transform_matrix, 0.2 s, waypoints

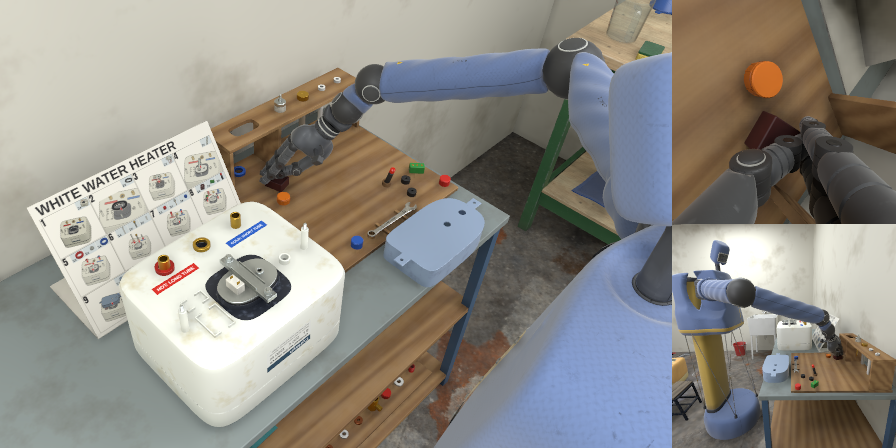R 972 -265 44, 37 50 -78, 47 63 62, 0, tips 0 20 174, 15 27 191, -15 26 192. Base. Camera -12 527 1113, 50 -52 -70, -67 -74 7
matrix: -0.802 0.470 0.368 0.972 0.597 0.627 0.500 -0.265 0.004 0.621 -0.784 0.044; gripper: 0.000; thumb: 0.000 0.020 0.174; index: 0.015 0.027 0.191; middle: -0.015 0.026 0.192
base: 0.000 0.000 0.000

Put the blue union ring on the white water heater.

matrix: -0.802 0.472 0.365 0.962 0.597 0.628 0.499 -0.292 0.006 0.619 -0.786 0.040; thumb: 0.000 0.044 0.153; index: 0.015 0.021 0.191; middle: -0.015 0.017 0.191
